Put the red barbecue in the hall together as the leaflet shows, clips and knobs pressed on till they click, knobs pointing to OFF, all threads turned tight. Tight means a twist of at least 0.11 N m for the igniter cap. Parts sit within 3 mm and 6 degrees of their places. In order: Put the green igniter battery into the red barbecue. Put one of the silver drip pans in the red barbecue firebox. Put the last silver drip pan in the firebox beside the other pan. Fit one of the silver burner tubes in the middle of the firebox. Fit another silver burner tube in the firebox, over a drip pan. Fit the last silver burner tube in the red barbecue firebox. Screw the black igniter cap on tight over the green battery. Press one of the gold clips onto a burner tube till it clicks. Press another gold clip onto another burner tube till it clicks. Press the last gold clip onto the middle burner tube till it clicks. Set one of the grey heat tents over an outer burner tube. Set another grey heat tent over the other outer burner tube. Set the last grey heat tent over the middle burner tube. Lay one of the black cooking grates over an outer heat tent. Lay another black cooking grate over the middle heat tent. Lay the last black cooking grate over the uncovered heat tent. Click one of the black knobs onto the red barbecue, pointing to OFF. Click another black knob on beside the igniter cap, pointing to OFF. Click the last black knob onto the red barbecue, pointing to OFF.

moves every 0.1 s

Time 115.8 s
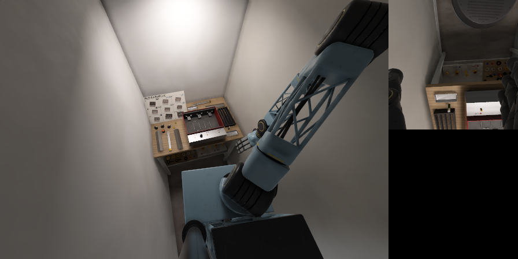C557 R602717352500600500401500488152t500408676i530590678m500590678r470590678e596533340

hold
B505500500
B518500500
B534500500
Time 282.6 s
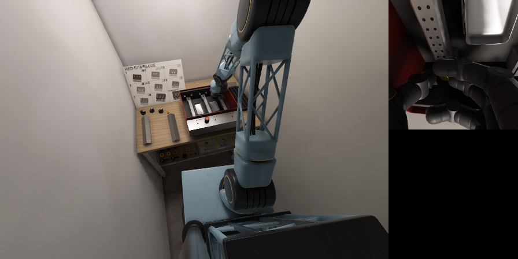C558 R542673451505586550401509495018t500461676i530484651m500503672r470476634e539522344

Rt500495500
hold
hold
Rm500498499
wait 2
R499497500
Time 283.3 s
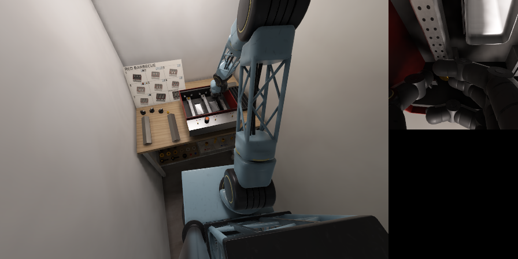C558 R542673451505586550401509495023t500456676i530484651m500502672r470476634e539522344

R498493499500499500500
R493492498500496498500m500498499
R489496497499494496500
R484500496498493495500t500501500
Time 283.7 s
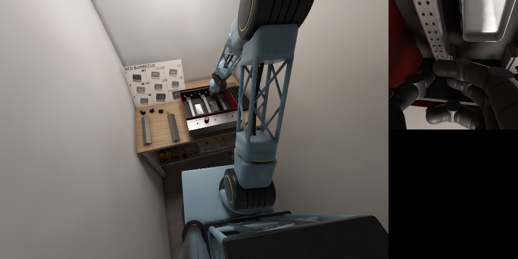C557 R539670450505586550401511490021t500456676i530484651m500501671r470476634e539521343

R485501496498493495500
R486501495499493496500
R486501496499493496500
R490502497t500501499
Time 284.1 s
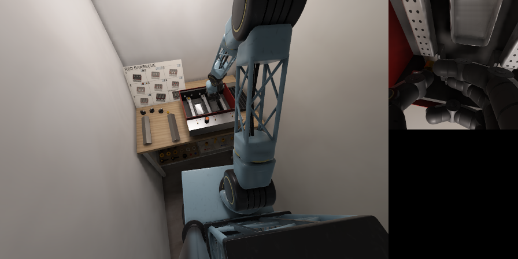C557 R533671448505587549404517480020t500457676i530484651m500501671r470476634e535521342

R496503499
R500504499
R500504500
R500503500
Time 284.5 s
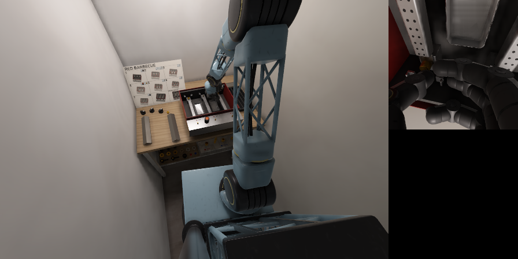C557 R532672448505587549404518479020t500457676i530484651m500501671r470476634e533521342

R500504500
R500504500t500501501
Rt500502501
R500504500
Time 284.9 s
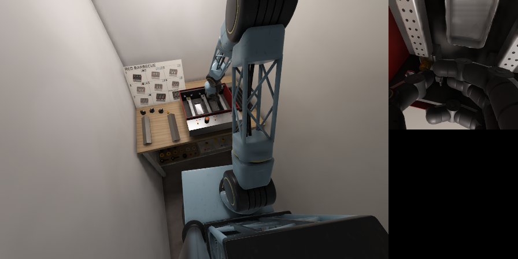C557 R532672448506587549404519479020t500457676i530484651m500501671r470476634e532521342

Rt500503501
hold
R500504500t500503500
R500505500
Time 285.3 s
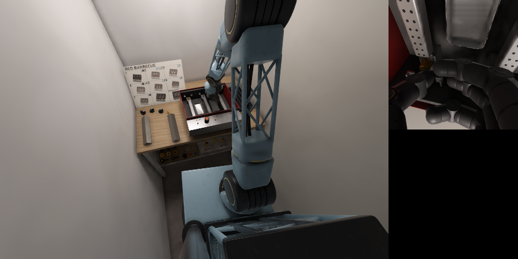C557 R532672448506587549404519479020t500458677i530484651m500501671r470476634e531521342

Rt500503498
hold
R500505500t500503498
hold
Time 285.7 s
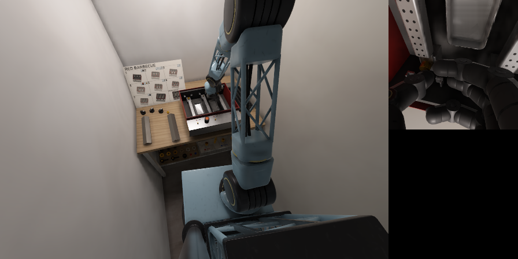C557 R532672448506587549404519479020t500457675i530484651m500501671r470476634e531522343

hold
R500496500t500504501
R500484500t500505502
R500465500t500502502
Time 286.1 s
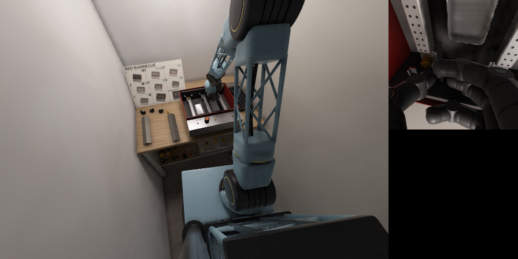C558 R532668448506587549404519479016t500461676i530484651m500500671r470476634e534520341

R499451499499500501500t500498501e532480473
R481456496495503503500t500497500
R458472492490508506500t500497500
R440488490484513509500
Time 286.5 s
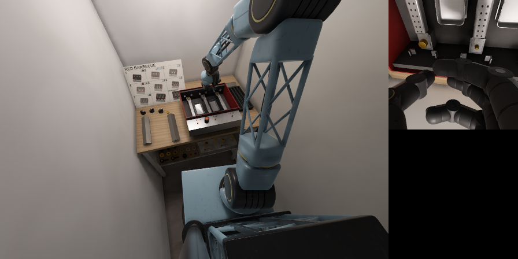C557 R522653446504591541402512485019t500458676i530484651m500500671r470476634e542514333

R433496489480516510500
R433499489476519510500
R432500488474521509500
R431501488472523508500
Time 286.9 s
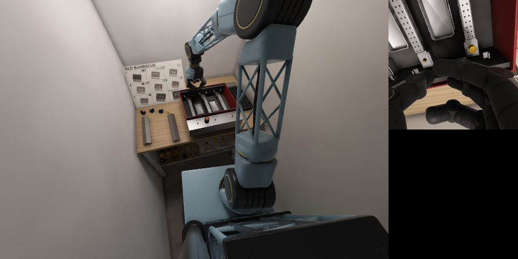C558 R495652440499600509401498511019t500458676i530484651m500500671r470476634e539521343

R431501488471524506500
R432502489471523503500
R433502489472522501500
R433504488475520500500
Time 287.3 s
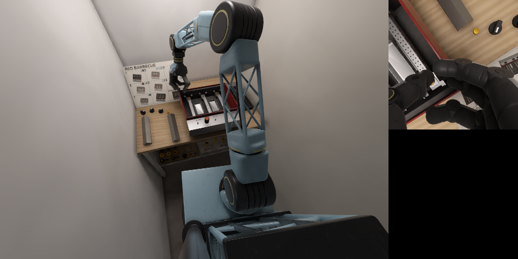C558 R467652434492596472410505542019t500458676i530484651m500500671r470476634e527538360

R434507488477517499500
R446523489483512498500
R463544492489507498500
R481557495494504500500
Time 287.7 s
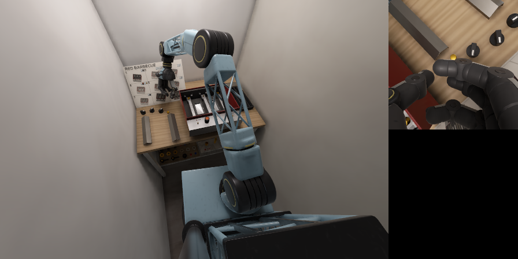C557 R448664430489588454417517553019t500458676i530484651m500500671r470476634e514557371

R493560498
R499551499
R500538499
R500520500
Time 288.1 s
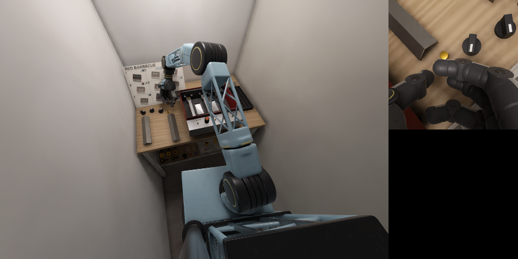C558 R447683430488587453417517553019t500458676i530484651m500500671r470476634e512568377

R501508500
hold
hold
Rt500501500i500497495m500501501r500503507
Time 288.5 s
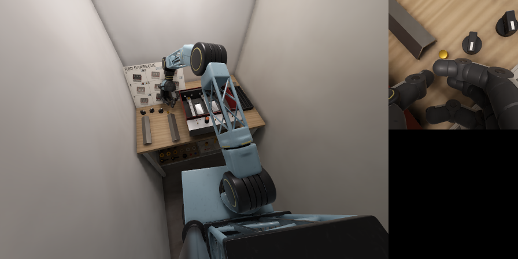C558 R447684430488587453417517554019t500458676i530484651m500500671r470476635e512569377

Ri500494492r500505508
Rr500505508
Ri500496493m500501500r500503506
Ri500498494r500502505
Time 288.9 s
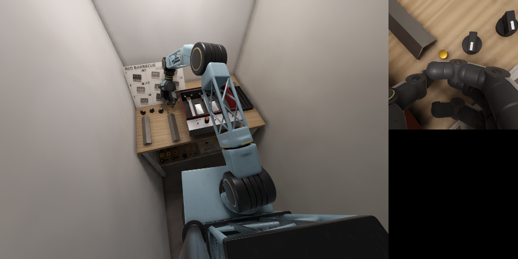C558 R447684430488588453417517554020t500458676i530478643m500501672r470481643e512569377

Rt500501500i500499495r500501505
Ri500499495r500502505
Ri500499495r500502505
hold
Ri500500498
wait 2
R498502494
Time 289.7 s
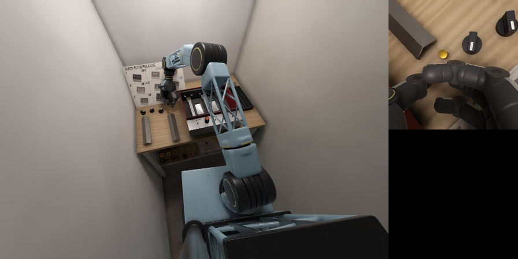C558 R447684430488588453417517554019t500459676i530477634m500502672r470484651e512569377

R495505488
R492506482500499500500
R492505481
R492505482
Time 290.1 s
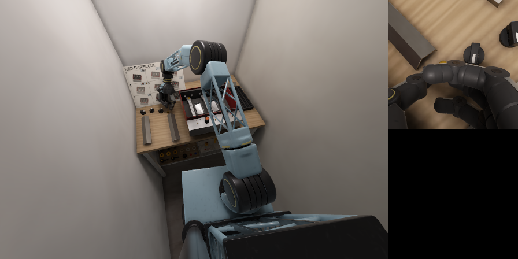C558 R444686424488587453417517553019t500459676i530477634m500502672r470484651e511567376

R494506485
R496509490
R499510496
R500510499
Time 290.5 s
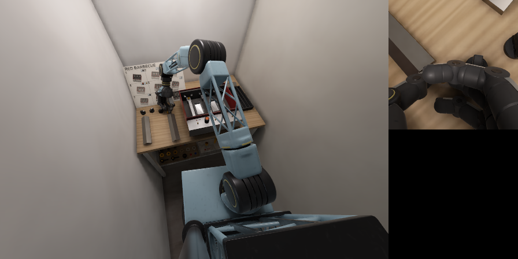C557 R442689420488588453417517553019t500459676i530477634m500502672r470484651e510566375

R500508500
R500504500500499499500
hold
R500500500500500500500
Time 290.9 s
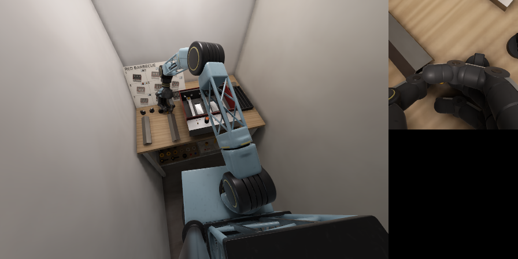C557 R442691420489588453417518552019t500459676i530477634m500501672r470484651e509568376

Rm500501501
Rt500504500
hold
Rt500504500
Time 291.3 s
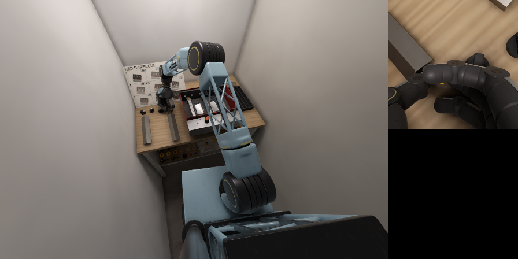C558 R442691420489587453417517553016t500462676i530477634m500501672r470484651e509568376

Rt500504500
Rt500504500
Rt500505499
Rt500506499m500501501
Rm500501501
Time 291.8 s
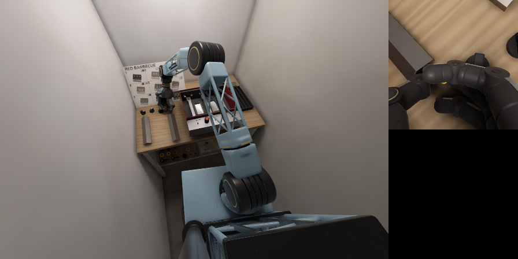C557 R442691420489587453417518553014t500464676i530477634m500502672r470484651e509567376

Rt500506499
hold
hold
Rt500505499
R500496500
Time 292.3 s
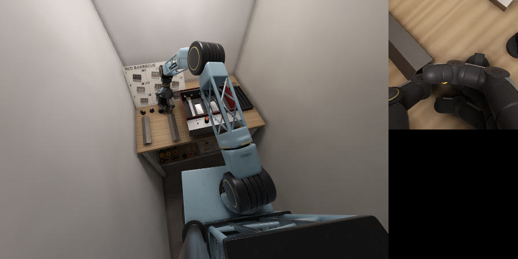C557 R442691420489587453417518553013t500466676i530477634m500503672r470484651e509567376

R500488500t500505499
R501474500500502499500t500505499
R504458501502504498500t500505499
R511447503503509497500t500505499
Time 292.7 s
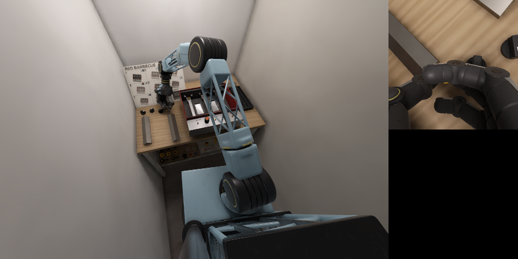C558 R443682420489588454419518555014t500468676i530477634m500506674r470484651e511561372

R520441506505514495500
R532445510507521493500t500505499m500498499e526452473
R541454513509529491500m500498499e531452470
R550466515510535491500
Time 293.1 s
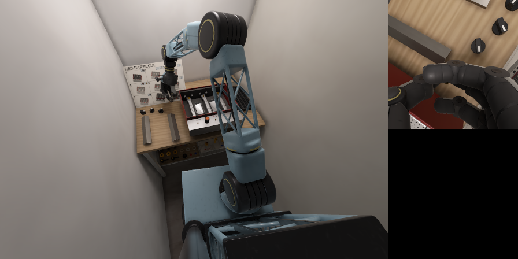C557 R455660424485593467440518578014t500470676i530477634m500507675r470484651e520541361

R551476515510540493500
R551484514511542495500
R551490514511544497500
R550494514510544500500
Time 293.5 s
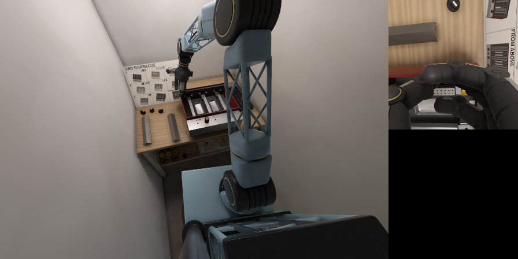C558 R475652430480598492496507600014t500470676i530477634m500507675r470484651e528524345

R549497514510544503500
R551499515509544506500
R552500515509544509500
R553504515508541511500
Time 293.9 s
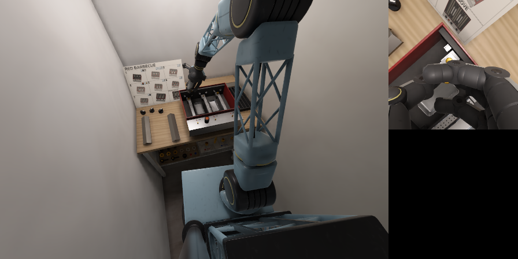C557 R496652437475595519556499583014t500470676i530477634m500507675r470484651e534516335

R551509515507535512500
R548514515506531512500
R540526513505524510500
R530536509504517508500e529514522
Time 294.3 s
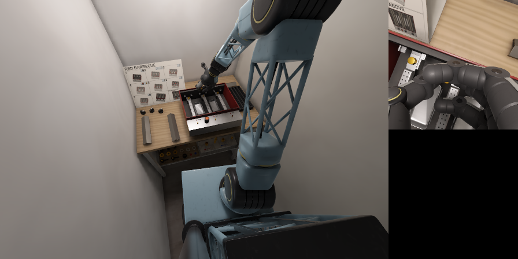C557 R516657444473588538586505550014t500470676i530477634m500507675r470484651e545516335

R517537505502510505500e524516523
R507528502e519514518
R500515500501501501500e512508510
hold
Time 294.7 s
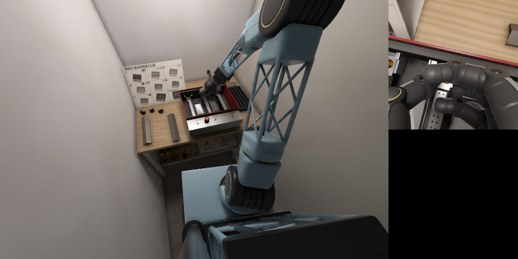C558 R521669445473587542590508542014t500470676i530477634m500507675r470484651e553521342

hold
hold
hold
R498501499
R496502497500499500500
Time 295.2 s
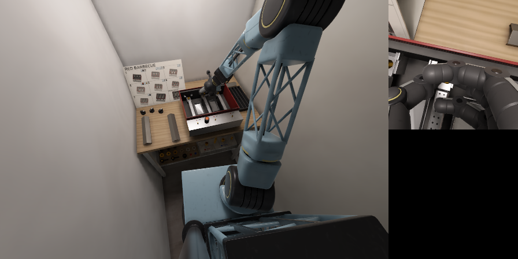C557 R520669445472586543591509542014t500470676i530477634m500507675r470484651e553521343

R497504497
R499505499
R500505500
R500505500
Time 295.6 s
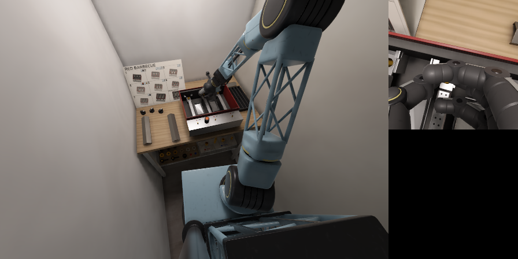C558 R519671444472586542590509542013t500470676i530477634m500507675r470484651e554522344

R500505499
R500505500t500502500
Rt500503500m500498499
hold
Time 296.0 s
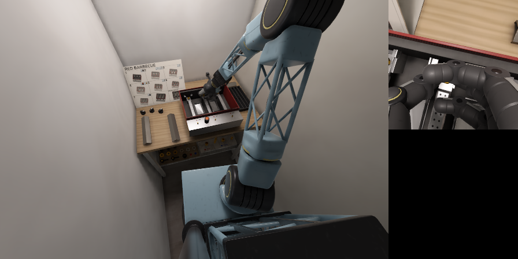C558 R519673444472586542590509542014t500470676i530477634m500508675r470484651e555523344

hold
Rt500496500m500496498
hold
hold
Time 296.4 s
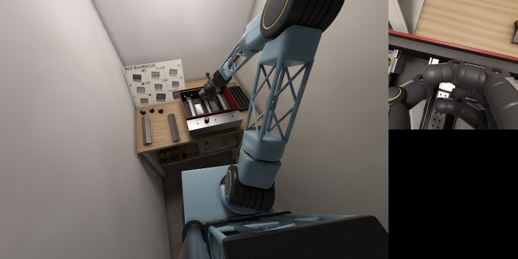C557 R519673444472586542590509542015t500468676i530477634m500506674r470484651e556523345

Rt500496500m500496498
Rt500496500
Rt500496500m500496498
Rt500496500
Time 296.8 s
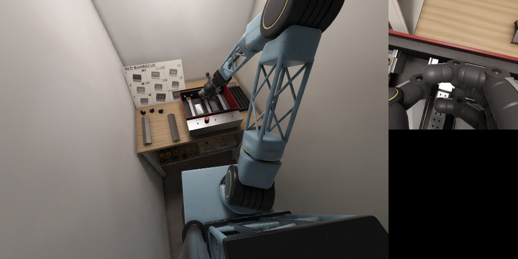C558 R519673444472586542590509542018t500464676i530477634m500505673r470484651e556523345

Rt500496500
Rt500496500
Rt500496500
Rt500496500
hold
